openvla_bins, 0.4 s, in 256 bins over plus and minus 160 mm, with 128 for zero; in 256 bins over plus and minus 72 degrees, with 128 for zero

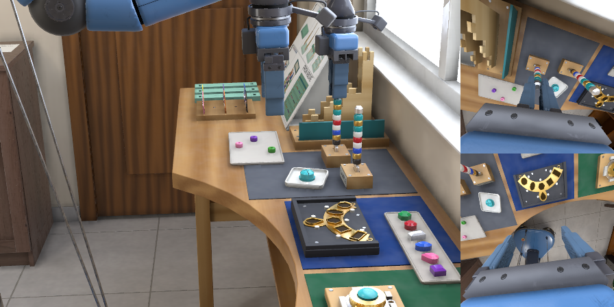R 69 -90 1178, 4 94 35, 2 35 -94, 94. L 219 -128 1474, 2 94 35, 15 34 -93, 15. Base. Camera 553, -3 -94 -35

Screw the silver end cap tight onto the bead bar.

128 128 128 128 128 128 255 128 128 128 128 129 129 80 128 128 128
